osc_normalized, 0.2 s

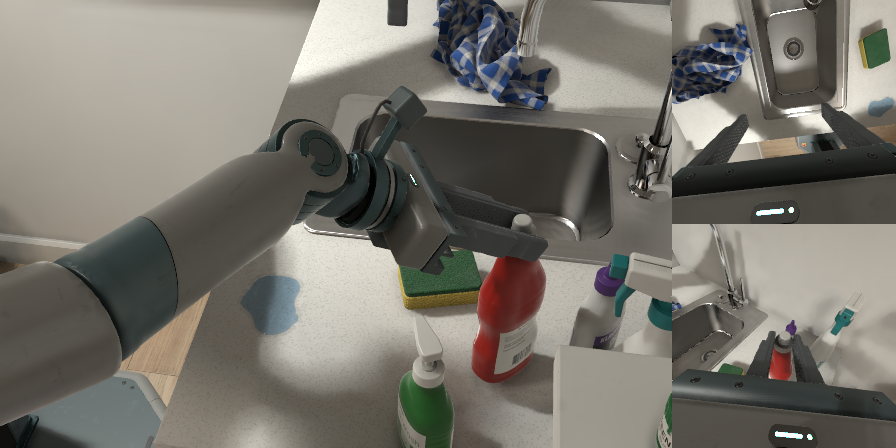R 803 -97 391, 76 38 -53, 44 -90 0, 30. L 635 311 417, 0 0 -100, 0 -100 0, 128. Camera 752 -722 1001, -15 70 -70, 98 18 -3

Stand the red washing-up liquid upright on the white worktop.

[-0.002, -0.005, -0.055, 0.000, 0.000, 0.000, 0.60, 0.000, 0.000, 0.000, 0.000, 0.000, 0.000, -1.00]
